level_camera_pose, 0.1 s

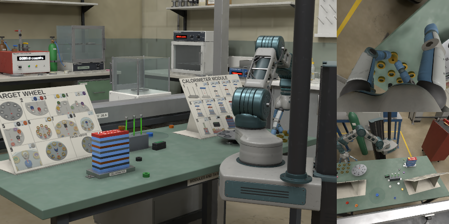R 519 426 2093, 0 100 1, -73 0 68, 20, tips 0 -19 157, 105 0 153, 0 20 157, -105 0 152. Base. Camera 1342, 0 16 99, 100 -1 0
R630607773500600501427500568020t500500500i500500500m500500500r500500500 B500500500

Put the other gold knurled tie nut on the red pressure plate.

R617600766500600500422500563005t500506498i497500501m500492496r503500501
